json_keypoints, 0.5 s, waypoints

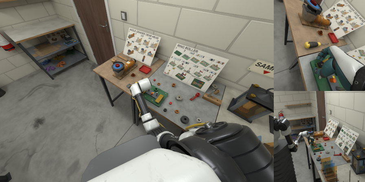R 519 -246 52, 0 0 -100, 95 -31 0, 30, tips 15 23 124, 23 67 124, 6 69 125, -10 40 66, -21 39 59. Base. Head -22 52. Camera 62 -32 701, 57 -23 -79, -38 -93 0
{"arm": {"points": [519.6, -246.2, 172.5, 495.8, -238.0, 52.5, 543.1, -253.5, 52.4], "thumb": [15.1, 23.4, 124.1], "index": [23.1, 67.4, 124.5], "middle": [6.0, 69.1, 124.5], "ring": [-10.0, 39.9, 66.0], "little": [-21.3, 38.8, 59.3]}, "base": [0.0, 0.0, 0.000], "head": [-0.385, 0.908]}

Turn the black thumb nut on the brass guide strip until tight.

{"arm": {"points": [496.7, -275.1, 171.4, 472.7, -266.8, 51.5, 520.5, -282.5, 51.4], "thumb": [15.0, 22.8, 124.4], "index": [23.2, 69.4, 124.7], "middle": [5.7, 66.5, 124.3], "ring": [-10.1, 40.5, 65.5], "little": [-20.7, 38.7, 58.6]}, "base": [0.4, 0.3, 0.001]}
